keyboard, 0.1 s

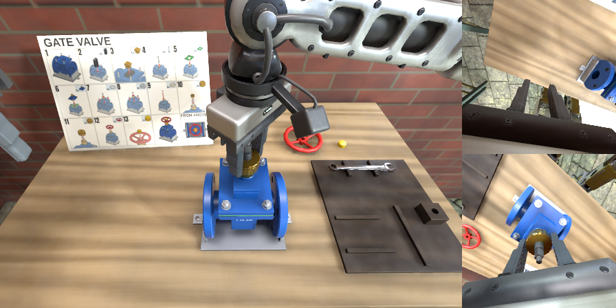R 24 268 226, 0 100 0, -65 0 -76, 42. L -284 202 182, 0 100 0, 99 0 17, 33. Base. Head 0 49. Camera 476, 0 75 66, 100 0 0

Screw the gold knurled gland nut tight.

R> e12 x8
